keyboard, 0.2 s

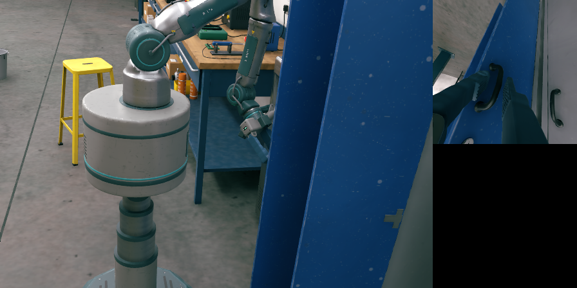R 248 678 1355, 50 62 -61, 78 0 63, 31. Camera 1583, 3 43 90, 100 -8 0

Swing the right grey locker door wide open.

> a17 r3 w34 q2 z5
